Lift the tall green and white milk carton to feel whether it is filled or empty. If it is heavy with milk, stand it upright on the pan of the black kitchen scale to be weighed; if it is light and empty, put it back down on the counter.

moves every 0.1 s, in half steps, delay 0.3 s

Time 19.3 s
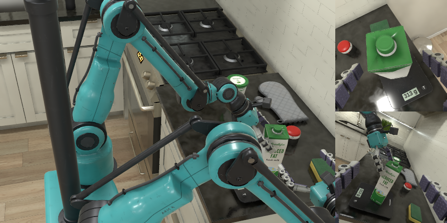C538 R599694445473507596594480528116e534630382 L591716494569572499498500400116e475607474

L438434501
L456454501
L474472501
hold
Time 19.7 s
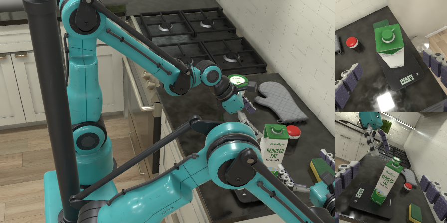C538 R599694445473507596594480528116e534630382 L577702494569572499498500400116e452602469

hold
hold
hold
hold
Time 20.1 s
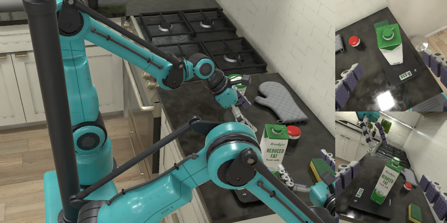C538 R599694446473507596594480528116e534630382 L573698494569572499498500400116e443602466

hold
hold
hold
hold
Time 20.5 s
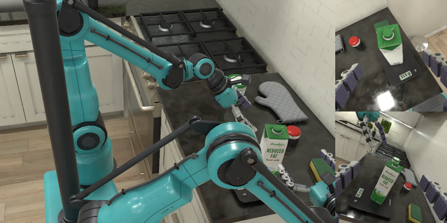C538 R599694446473507596594480528116e534630382 L573698494569572499498500400116e443602465

hold
hold
hold
hold
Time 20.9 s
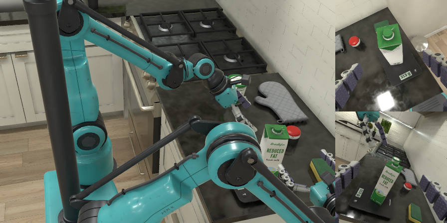C538 R599694446473507596594480528116e534630382 L573698494569572499498500400116e443602465

done
